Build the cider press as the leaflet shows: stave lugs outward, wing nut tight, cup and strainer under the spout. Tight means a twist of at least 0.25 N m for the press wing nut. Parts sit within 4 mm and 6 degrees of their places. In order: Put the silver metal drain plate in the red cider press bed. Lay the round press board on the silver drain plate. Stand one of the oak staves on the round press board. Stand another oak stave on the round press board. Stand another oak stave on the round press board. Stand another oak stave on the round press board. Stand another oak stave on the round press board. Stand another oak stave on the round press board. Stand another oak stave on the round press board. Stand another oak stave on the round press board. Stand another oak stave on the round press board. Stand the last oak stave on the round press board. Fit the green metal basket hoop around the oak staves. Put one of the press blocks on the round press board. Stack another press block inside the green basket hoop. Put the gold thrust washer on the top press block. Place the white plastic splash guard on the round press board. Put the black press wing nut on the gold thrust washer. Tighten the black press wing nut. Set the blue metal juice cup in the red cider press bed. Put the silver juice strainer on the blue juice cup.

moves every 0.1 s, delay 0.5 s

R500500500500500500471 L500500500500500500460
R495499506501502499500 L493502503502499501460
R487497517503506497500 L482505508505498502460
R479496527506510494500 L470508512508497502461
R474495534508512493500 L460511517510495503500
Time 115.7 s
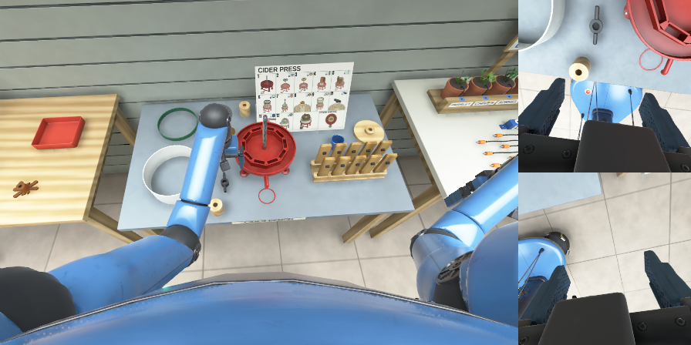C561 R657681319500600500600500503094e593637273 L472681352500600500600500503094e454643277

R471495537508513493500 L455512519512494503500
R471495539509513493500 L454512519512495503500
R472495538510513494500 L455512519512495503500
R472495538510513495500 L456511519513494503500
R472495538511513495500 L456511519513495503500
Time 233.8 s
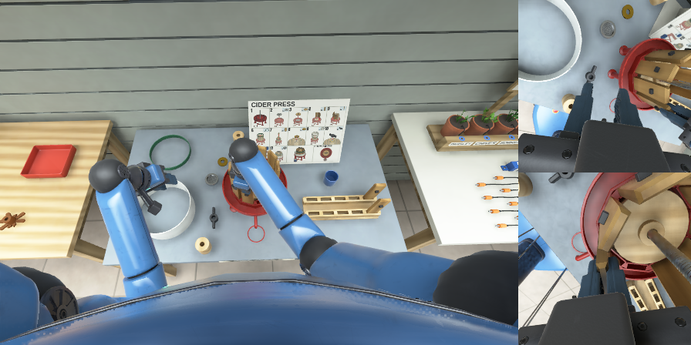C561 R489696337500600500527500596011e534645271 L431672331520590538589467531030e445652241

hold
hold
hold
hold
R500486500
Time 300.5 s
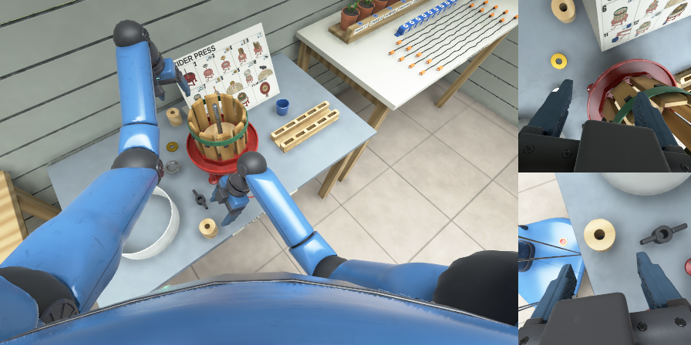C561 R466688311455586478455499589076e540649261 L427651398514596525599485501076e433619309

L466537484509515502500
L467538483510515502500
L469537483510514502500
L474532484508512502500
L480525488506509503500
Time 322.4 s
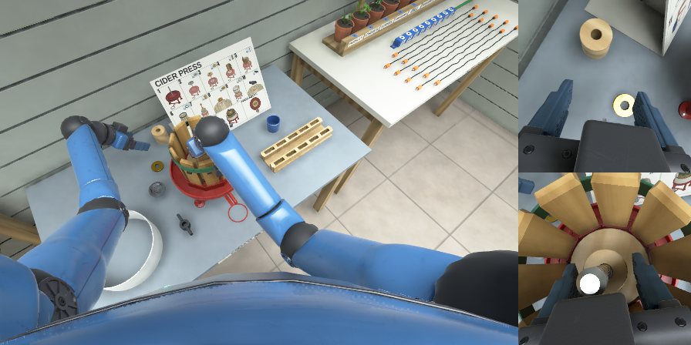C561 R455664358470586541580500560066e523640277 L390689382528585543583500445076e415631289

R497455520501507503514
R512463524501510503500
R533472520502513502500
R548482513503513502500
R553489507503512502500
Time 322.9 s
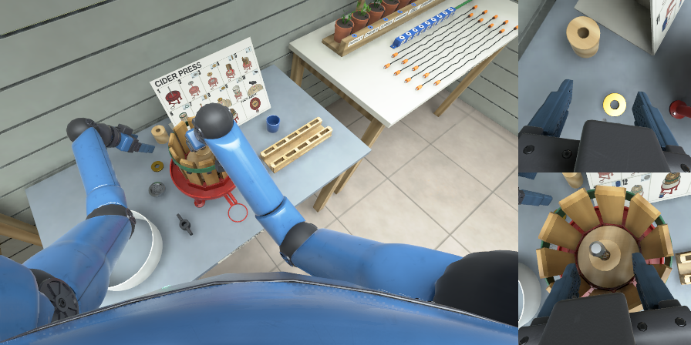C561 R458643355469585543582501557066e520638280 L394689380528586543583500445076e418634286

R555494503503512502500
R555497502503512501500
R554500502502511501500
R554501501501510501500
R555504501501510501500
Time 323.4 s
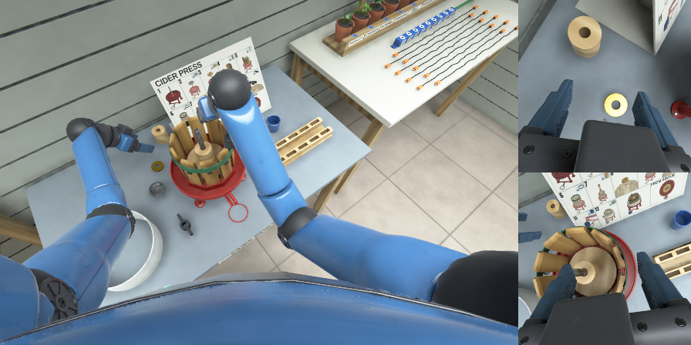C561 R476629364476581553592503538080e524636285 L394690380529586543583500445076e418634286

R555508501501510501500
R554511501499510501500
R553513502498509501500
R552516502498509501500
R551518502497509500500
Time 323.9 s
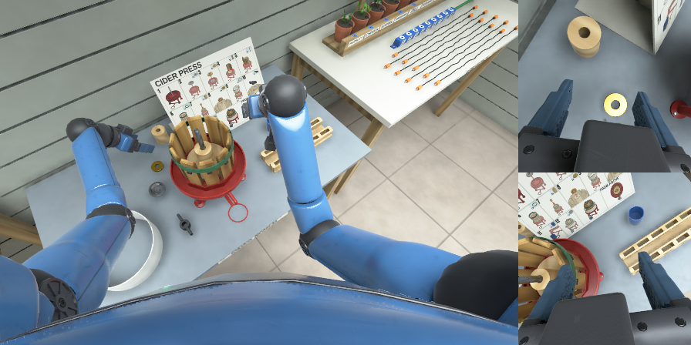C561 R503629365484579559598505520080e535641282 L394690380529586543583500445076e418634286

R550520502496508500500
R550522503496508500500
R550523503496508500500
R549525502495508499500
R547526502494508499500
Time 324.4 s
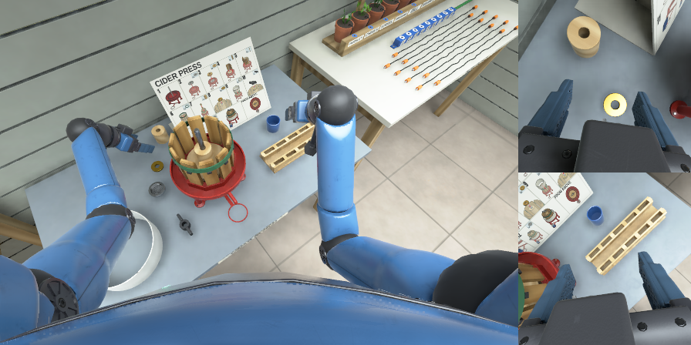C561 R535637366493581559600508501080e548646275 L394690380529586543583500445076e418634286

R546527503494508499500
R546528503494508499500
R546529503494508499500
R546529503493508498500
R544529503493507498500
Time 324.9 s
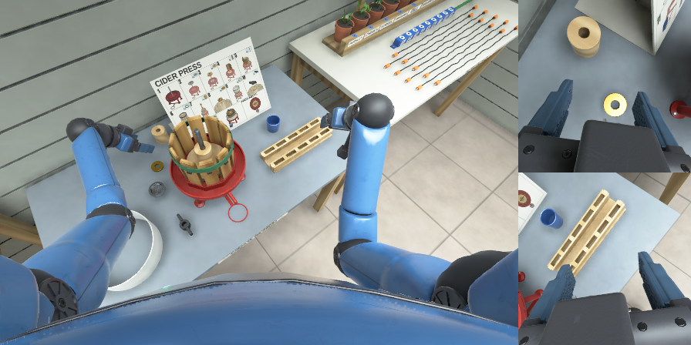C561 R562651367501586551599507486080e555647272 L394690380528586543583500445076e418634286

R537525503494506498500
R529519502496505498500
R516510501498503499500
hold
R500499500
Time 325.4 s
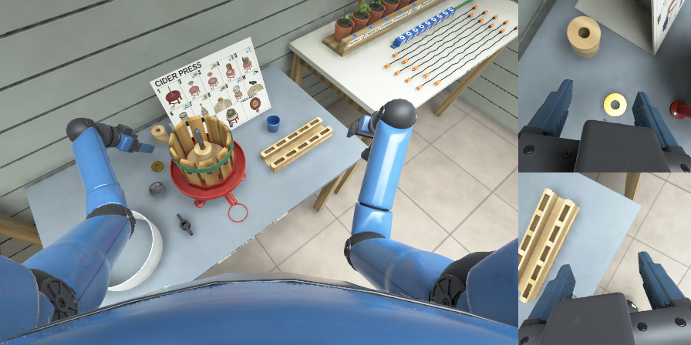C561 R587667369509591540596503471080e562645276 L394690380528586543583500445076e418634286

hold
hold
hold
hold
hold
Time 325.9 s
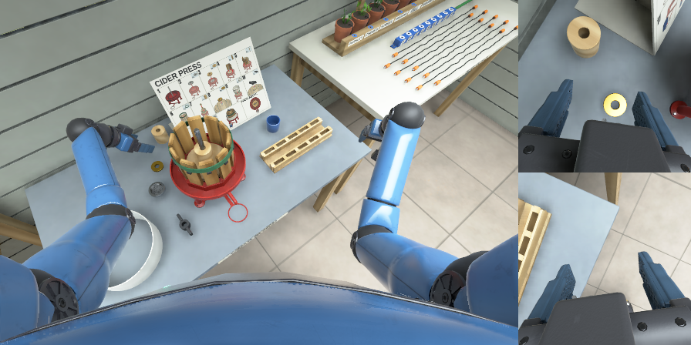C561 R596673370512593535594500467080e564644278 L394690380528586543583500445076e418634286

R499499500
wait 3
B502500500
R500500500 B507500500
B515500500
B522500500
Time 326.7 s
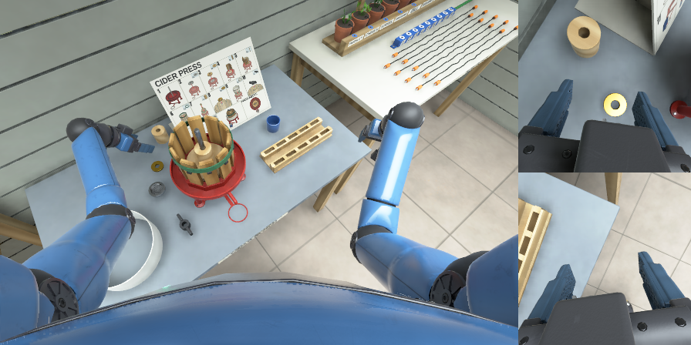C561 R595672370512593535594500467080e564644278 L394690380528586543583500445076e418634286

B527500500
B528500501
B527500501
B523500500
B517500500
B509500500
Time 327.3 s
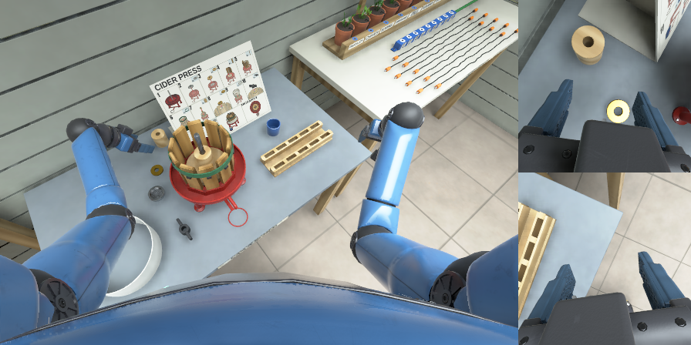C561 R595672370512593536594500467080e564645279 L394689380528586543583500445076e418635287

hold
hold
hold
hold
hold
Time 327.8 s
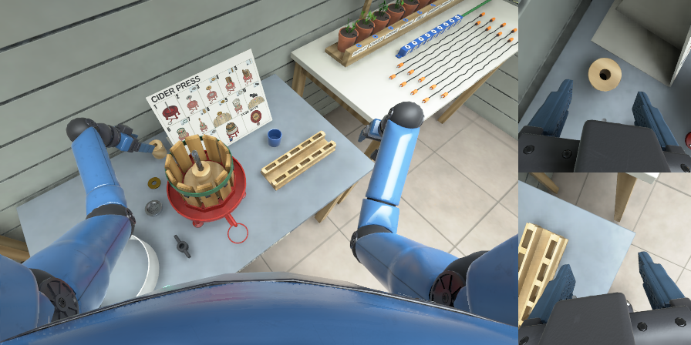C561 R595673369512593535594500467080e564644277 L394690379528586542583500445076e418634286

hold
hold
hold
hold
L503507502
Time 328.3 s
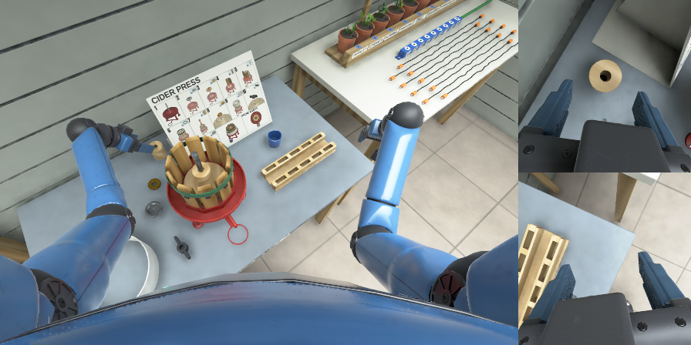C561 R595672370512593535594500467080e564644278 L394690380528586543583500445076e418634286

L506517506
L508525510
L509528512
L509524511
L507517508
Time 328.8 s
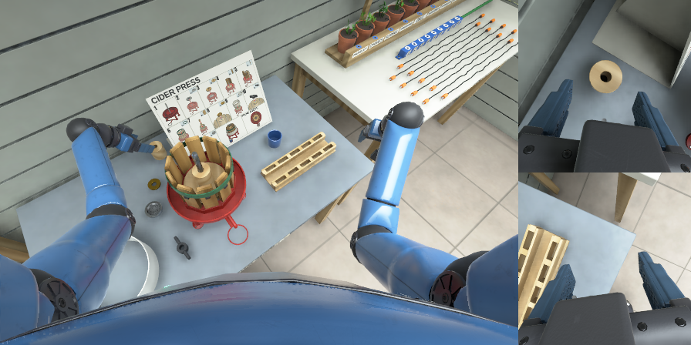C561 R595672370512593535594500467080e564644278 L394690380528586543583500445076e418634287

L503509504
L501503501
hold
L500499500500500500460
L500499500500500500460
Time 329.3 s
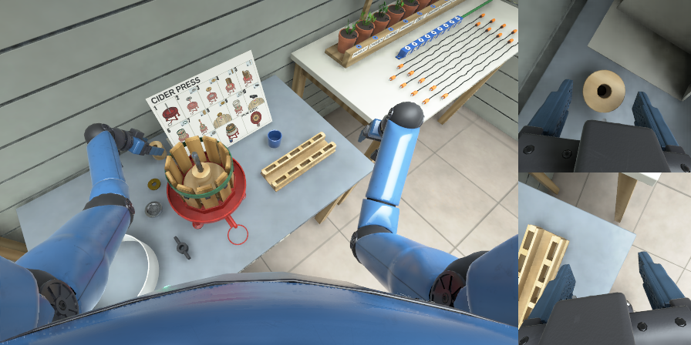C561 R595673370512593535594500467080e564644277 L399703385529586543583500445076e417629293

L500500500500500500460
L500500499500500500460
L500499500500500500460
L500500500500500500490
L500499500500500500490
L500499499500500500490
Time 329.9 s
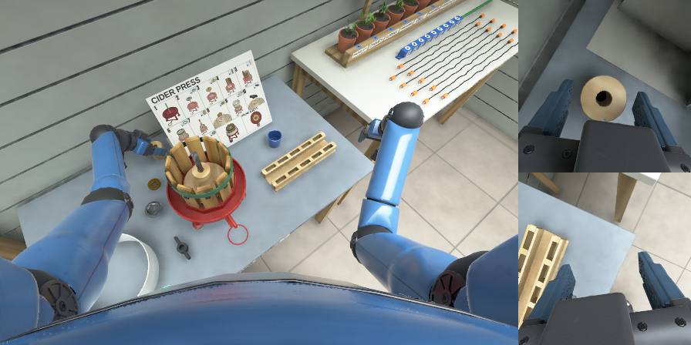C561 R595673370512593535594500467080e564644278 L399704386529586543583500445066e417629294

hold
hold
hold
hold
hold
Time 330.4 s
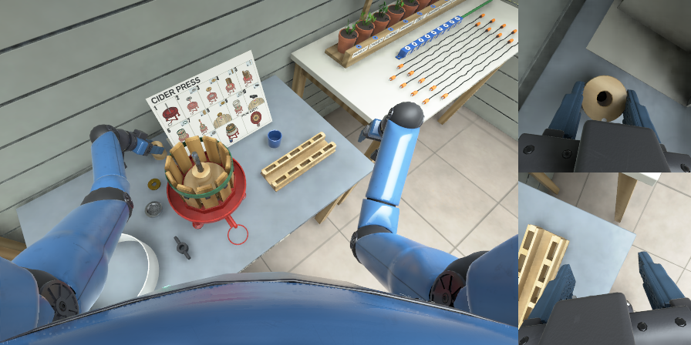C561 R595673370512593535594500467080e564644278 L399704386529586543583500445049e417629294

hold
hold
L500499501
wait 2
L500500500
hold
L500498500
L500490499
L501481497
L503473490
L507470481
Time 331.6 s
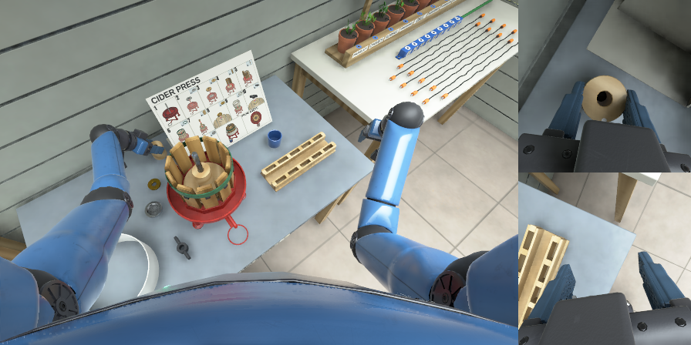C561 R595673370512593535594500467080e564644278 L399705386529586543583500445049e417628294

L509473472
L511478469
L510483473
L507488480
L503494489
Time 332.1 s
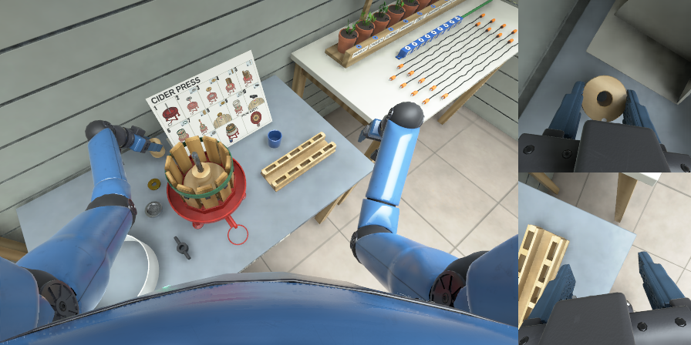C561 R595673370512593535594500467080e564644277 L400697384528586543583500445049e419633289

hold
hold
hold
hold
R500496499e500496500 L500495499e500497499
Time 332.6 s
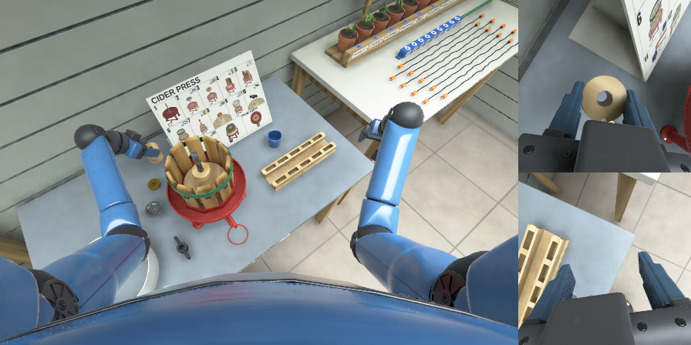C561 R595672370512593535594500467080e564644278 L404686370528586543583500445049e426643275

R500489500e500489500 L500489499e500490499
R500482500e500482500 L500482500e500483499
R500476500e500479501 L500477500e500480500
R500474499e501479502 L500473500e500479500
R500476499e500479501 L501476499e500480500
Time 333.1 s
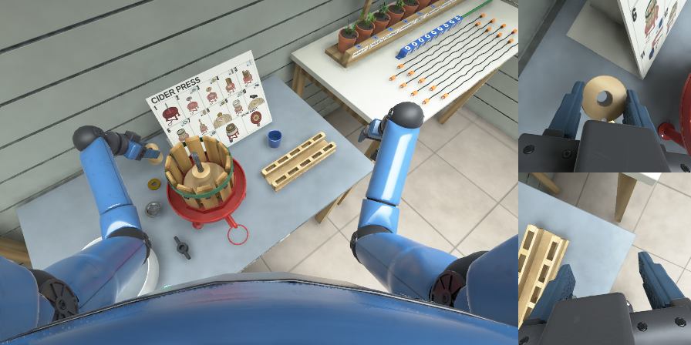C561 R595673370512593535594500467080e564644277 L405686370529586543583500445049e426642275

R500480500e500480500 L500479500e500480499
R500481500e500480500 L500481500e500480499
R500480500e500480500 L500479500e500480500
R500480499e500480500 L500480500e500480499
R500480499e500480500 L500479500e500480500
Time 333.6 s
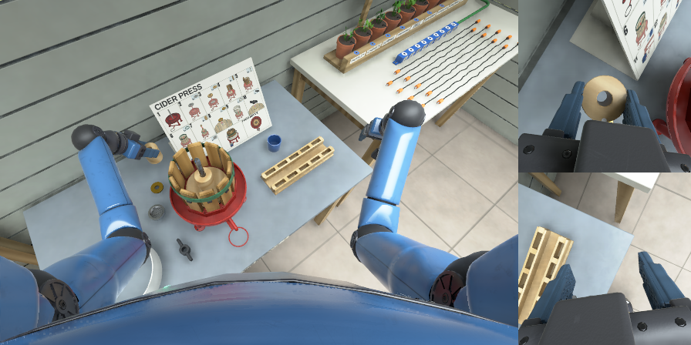C561 R595671370512593535594500467080e564643278 L404684370528586543583500445049e426641275

R500480499e500480500 L500480499e500480499
R500481500e500480500 L500481499e500480499
R500485500e500480499 L500485500e500480499
R500492500e499487498 L500491500e500486499
hold
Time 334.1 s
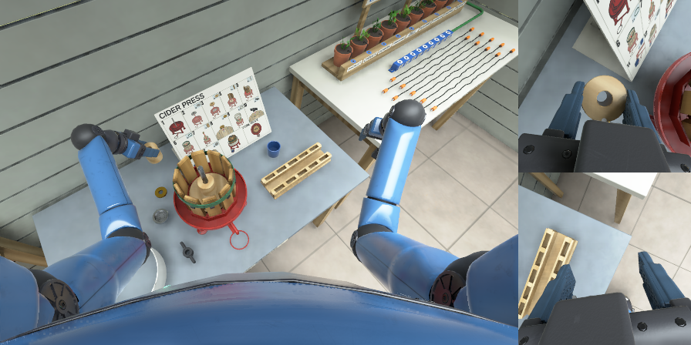C561 R595671370512593535594500467080e564643278 L405684370529586543583500445049e426641275

hold
hold
hold
L502497499
L510489494500498500500
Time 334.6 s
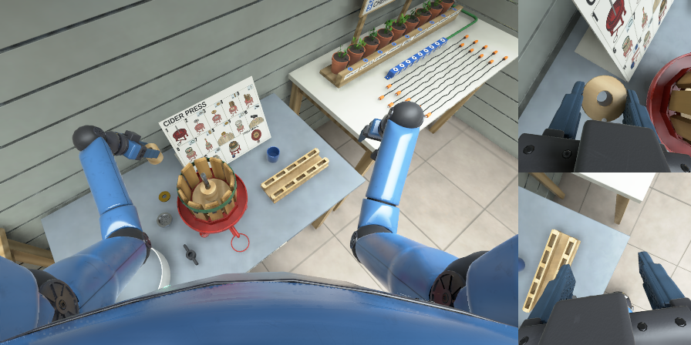C561 R595673370512593535594500467080e564644278 L405686370529586543583500445049e426643275

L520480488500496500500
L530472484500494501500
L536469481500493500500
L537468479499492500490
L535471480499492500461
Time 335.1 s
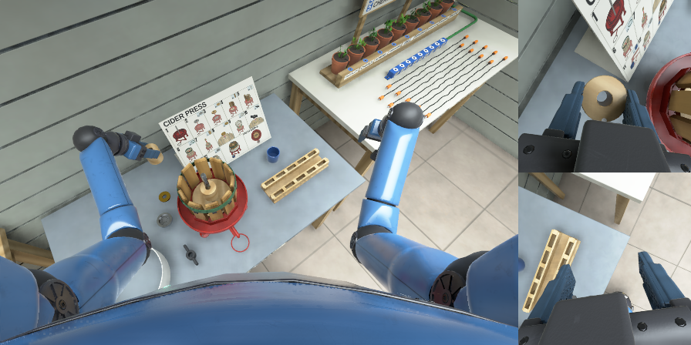C561 R595673370513593535594500467080e564644277 L405685369528586543584500445049e427643273

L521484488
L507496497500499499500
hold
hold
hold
